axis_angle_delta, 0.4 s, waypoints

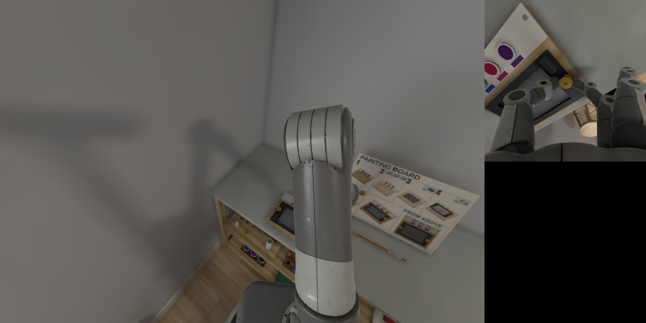R 417 -131 50, -2 -1 -100, -95 -31 2, 24, tips 0 -24 175, 30 105 172, 0 24 178, -30 106 171. Base. Camera 23 167 808, 73 9 -68, 12 -99 0

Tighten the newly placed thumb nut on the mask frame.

position: 0.0 -0.1 0.0; rotation: 0.00 0.00 1.00 51.5; gripper: 2.5; thumb: 0.0 0.0 0.0; index: 0.0 0.2 -0.1; middle: 0.0 -0.1 0.0; ring: 0.0 0.2 -0.1
base: 0.0 0.0 0.0
